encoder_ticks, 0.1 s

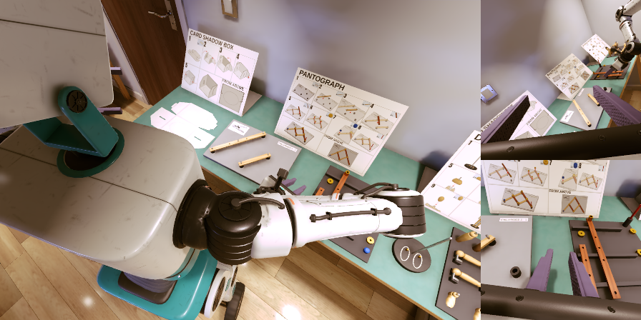R joints 71 64 -132 138 -8 -93 -51, 371 -343 94, 70 -35 -63, -45 -89 0, 32. L joints -20 43 47 131 -58 73 -62, 355 250 393, 49 -85 -19, -85 -42 -32, 128. Torso joints 394. Base. Camera -57 -305 835, 52 22 -82, 32 -95 -4
2861,2772,548,3621,1960,993,1464,32,1822,2536,2586,3533,1387,2878,1342,128,394,0,0,2048

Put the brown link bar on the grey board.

2847,2985,527,3649,1824,1181,1372,32,1822,2538,2587,3534,1387,2878,1344,128,393,0,0,2048
